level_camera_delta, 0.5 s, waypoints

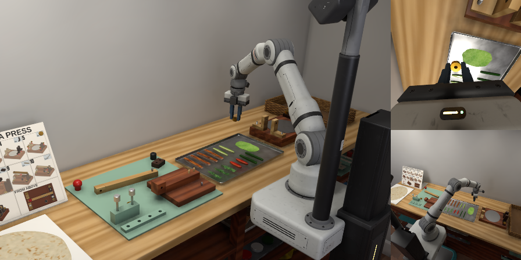R 220 764 1937, 0 100 -1, 88 0 -48, 25. Base. Camera 890, 2 40 92, 100 -4 0

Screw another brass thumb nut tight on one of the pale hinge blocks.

R608506574500462500475 B500500500
